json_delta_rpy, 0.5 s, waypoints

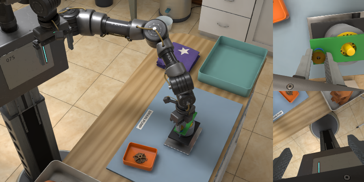R 314 37 1473, 0 0 -100, 0 -100 0, 110. L 610 415 1002, 0 0 -100, 2 100 0, 25. Base. Camera 1213 -418 2281, -51 47 -72, 69 73 -1

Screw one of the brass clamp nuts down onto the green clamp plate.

{"right": {"position": {"x": -0.1, "y": 0.4, "z": -0.2}, "rotation": {"roll": 0.0, "pitch": 0.1, "yaw": 0.0}}, "left": {"position": {"x": 0.1, "y": 0.0, "z": -1.3}, "rotation": {"roll": 0.1, "pitch": 0.0, "yaw": -65.7}, "grip": 0.17}}
